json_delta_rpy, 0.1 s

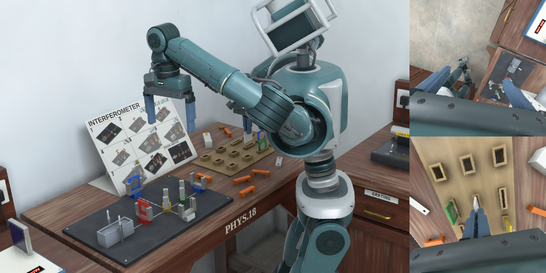R 234 -527 937, 0 -1 -100, 81 -58 1, 4. L 360 377 1329, 0 1 -100, 89 -46 0, 110. Base. Camera 90 1652 1824, 14 -91 -38, -99 -12 -7

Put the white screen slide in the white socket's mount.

{"right": {"position": {"x": 3.4, "y": 11.9, "z": 22.6}, "grip": 0.00}}
